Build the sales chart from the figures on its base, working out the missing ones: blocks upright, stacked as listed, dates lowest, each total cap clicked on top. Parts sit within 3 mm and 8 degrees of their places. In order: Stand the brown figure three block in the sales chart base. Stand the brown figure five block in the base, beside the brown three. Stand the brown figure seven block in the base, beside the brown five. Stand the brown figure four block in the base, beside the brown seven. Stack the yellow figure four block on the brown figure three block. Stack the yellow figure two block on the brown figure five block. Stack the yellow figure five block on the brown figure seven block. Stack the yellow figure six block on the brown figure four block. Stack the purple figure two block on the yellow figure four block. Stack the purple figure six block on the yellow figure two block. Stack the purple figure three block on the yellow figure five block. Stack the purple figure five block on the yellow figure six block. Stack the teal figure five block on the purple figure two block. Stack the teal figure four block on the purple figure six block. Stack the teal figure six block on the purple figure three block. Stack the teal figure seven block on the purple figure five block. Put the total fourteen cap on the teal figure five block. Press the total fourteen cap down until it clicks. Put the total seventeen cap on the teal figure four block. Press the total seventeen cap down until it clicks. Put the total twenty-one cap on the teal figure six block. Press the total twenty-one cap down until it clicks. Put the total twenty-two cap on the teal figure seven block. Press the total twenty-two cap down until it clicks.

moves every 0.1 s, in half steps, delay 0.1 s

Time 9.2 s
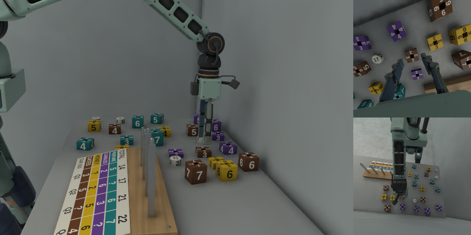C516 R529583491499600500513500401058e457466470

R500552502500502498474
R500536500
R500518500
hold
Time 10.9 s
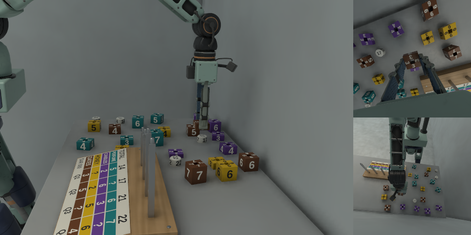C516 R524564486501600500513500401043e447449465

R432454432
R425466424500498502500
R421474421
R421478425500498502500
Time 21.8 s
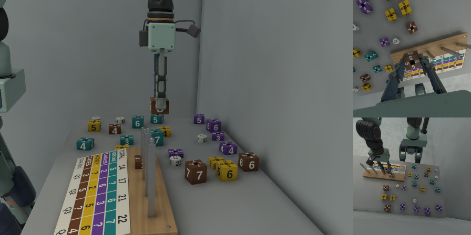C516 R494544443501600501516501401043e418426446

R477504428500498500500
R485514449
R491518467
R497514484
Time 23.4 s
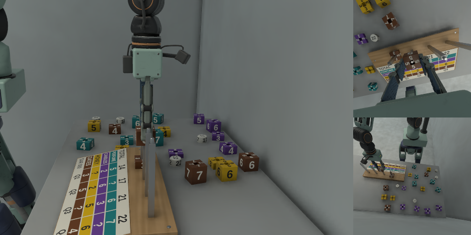C516 R489562428500600501517501401043e424433439

R502584500
R500574500
R500558500
R500542500
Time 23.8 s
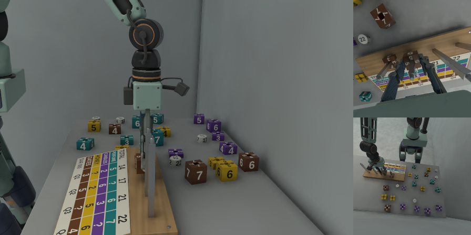C516 R489578428500600501517501401043e432441435

R500524500
R500512500
hold
hold
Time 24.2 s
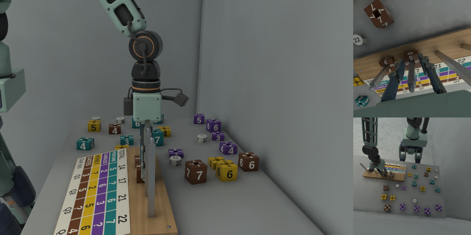C516 R489581428500600501517501401043e433443434

R500502500500500500515
hold
R500502500
hold
hold
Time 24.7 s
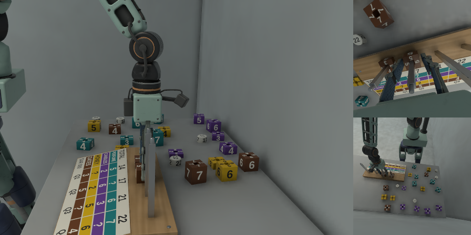C516 R489582428500600501517501401058e433443434

hold
R500498500
R500494500
R500480500
R500460500
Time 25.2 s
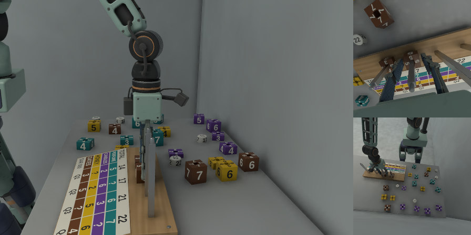C516 R489580428500600501517501401058e433443434

R504440504
R510424505500498500500
R517428511500496500500
R526444516500494500500
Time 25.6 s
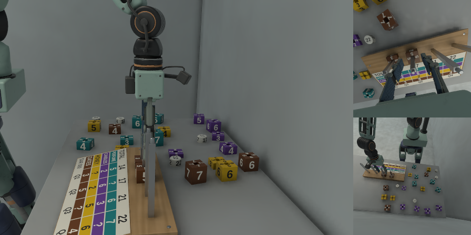C516 R491565429501600501518501402058e426435438

R538474525500492502500
R555506531500490502500
R568532538500486500500
R576544543500484500500
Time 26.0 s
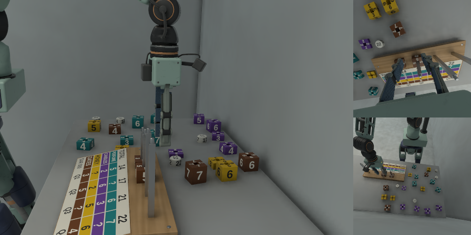C516 R502564436500600501526501403058e433440440

R576546545500484500500
R570542540500486498500
R555534531500488498500
R542524522500492498500
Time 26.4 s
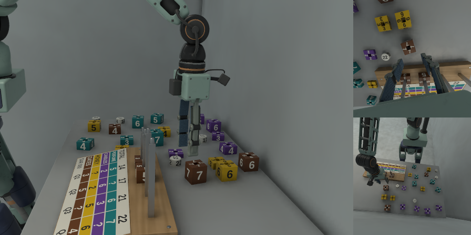C516 R516573444499600501535501406058e443450442

R528516516500494498500
R515508507
R506502501
hold
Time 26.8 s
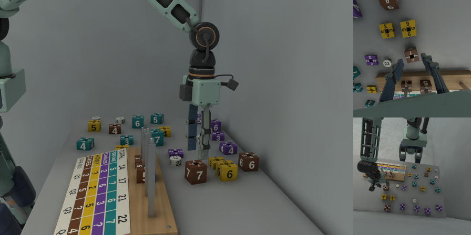C516 R521576446500600501539501408058e448456444

hold
hold
R498504500
R498510500
R498526500
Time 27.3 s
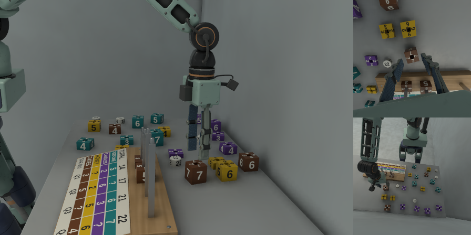C516 R521576446500600501539501408058e448456444

R500540502
R500544502
R500540500500500500474e511526491
R500528500
